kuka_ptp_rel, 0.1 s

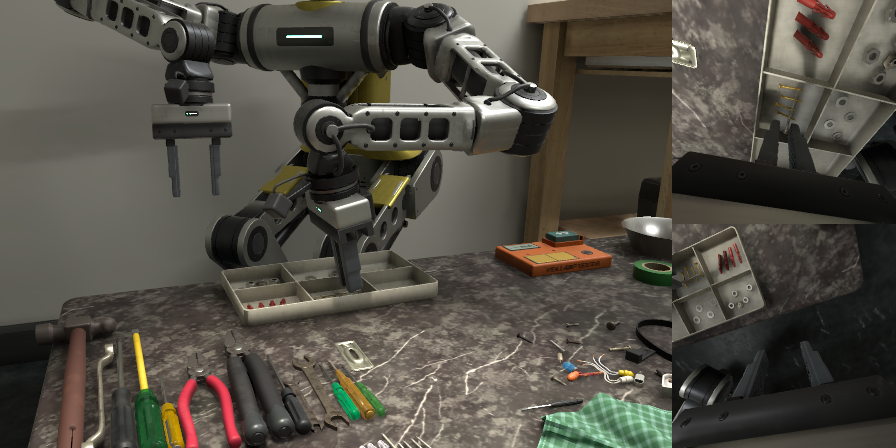R joints 105 19 -111 103 -85 64 -138, 425 -12 550, 13 11 -99, 65 -76 0, 45. L joints 57 43 -67 96 68 -103 5, 427 241 451, -14 13 -98, -68 -74 0, 13. Torso joints 19. Camera 1112 553 739, -87 -42 -27, -44 90 0

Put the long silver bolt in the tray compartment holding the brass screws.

L: PTP_REL {A1 2.51, A2 1.00, A3 -1.39, A4 0.76, A5 2.20, A6 -0.33, A7 0.48}
L: GRIP(45.3)
